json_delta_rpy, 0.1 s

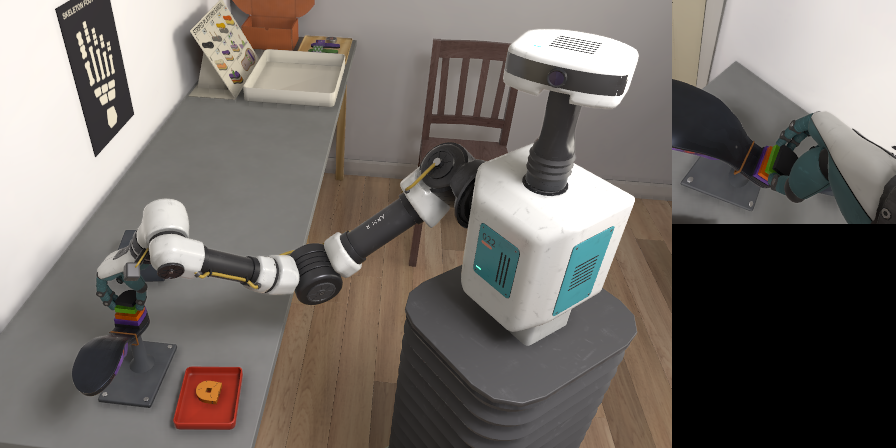R 604 -418 185, 1 0 -100, 75 -67 1, 34, tips 15 21 124, 24 70 125, 6 70 125, -10 42 57, -22 42 52. Base. Camera 688 455 979, -43 -67 -60, -85 53 2

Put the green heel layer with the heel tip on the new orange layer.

{"arm": {"position": {"x": -0.1, "y": 0.0, "z": -1.9}, "grip": 0.20}}
